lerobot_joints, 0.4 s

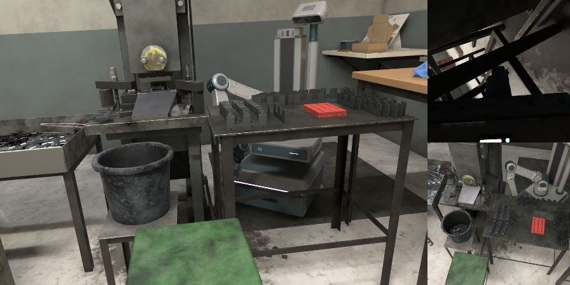R joints 51 58 34 138 -3 -55 -119, 525 -106 304, 79 -5 -61, -60 17 -78, 0. Torso joints 21. Base. Camera 1734 578 983, -81 -49 -32, -50 86 -5
{"j1.pos": 51.3, "j2.pos": 58.0, "j3.pos": 33.6, "j4.pos": 138.0, "j5.pos": -3.3, "j6.pos": -55.3, "j7.pos": -119.3, "grip.pos": 0, "t1.pos": 21.1, "forward.pos": 0.0, "left.pos": 0.0, "turn_left.pos": 0.0}

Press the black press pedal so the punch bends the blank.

{"j1.pos": 51.8, "j2.pos": 64.9, "j3.pos": 27.8, "j4.pos": 125.5, "j5.pos": -3.8, "j6.pos": -42.5, "j7.pos": -120.9, "grip.pos": 0, "t1.pos": 20.5, "forward.pos": 0.1, "left.pos": 0.0, "turn_left.pos": 0.0}
